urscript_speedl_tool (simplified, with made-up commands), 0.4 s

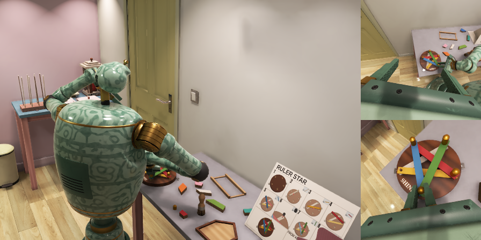R -144 902 1611, 2 81 59, 100 1 -4, 17. L -324 535 1747, 64 75 19, 22 6 -97, 110. Base. Camera 970, 1 34 94, 100 -2 0

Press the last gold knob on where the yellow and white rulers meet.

right: speedl(in_tool([0.000, 0.000, 0.000, 0.00, 0.00, 0.00]), a=5)
right: rq_move(190)
left: speedl(in_tool([0.000, 0.000, 0.000, 0.00, 0.00, 0.00]), a=5)
left: rq_move(0)
set_base([0.000, 0.000, 0.000])
